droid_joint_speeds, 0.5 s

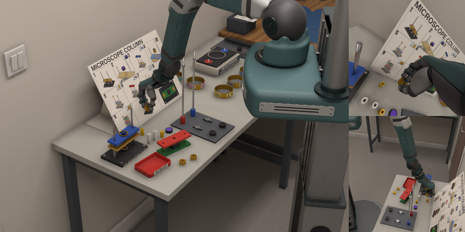R joints 44 82 81 -20 0, 498 -402 118, 0 0 -100, 72 -70 0, 19, tips 15 29 124, 24 63 125, 6 63 125. Torso joints 922. Base. Camera 172 1423 1220, 10 -84 -53, -99 -12 0

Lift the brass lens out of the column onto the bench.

[0.05, 0.55, -0.63, 0.09, 0.00, 0.96, 0.000, 0.000, 0.000, 0.000, 0.000, 0.000, 0.000, 0.000, 0.000, 0.000, 0.000, 0.000, 0.000]
